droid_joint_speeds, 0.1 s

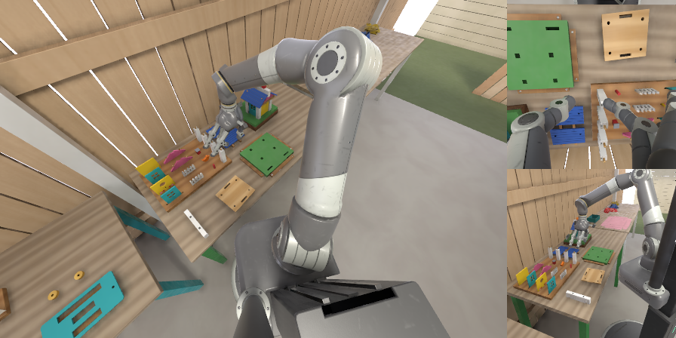R joints 26 33 51 102 -45 71 -105, 571 133 207, -4 4 -100, -49 87 6, 49, tips 0 -41 176, 30 125 157, 0 31 178, -30 125 157. Torso joints 798. Base. Camera 8 143 813, 53 -11 -84, -20 -98 0

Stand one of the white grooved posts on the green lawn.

[-0.46, 0.37, -0.13, -0.29, -0.18, -0.05, 0.12, 0.77, 0.000, 0.026, -0.019, 0.000, -0.038, 0.033, 0.000, -0.098, -0.030, 0.000, -0.038, 0.033, 0.000, 0.000, 0.000, 0.00]
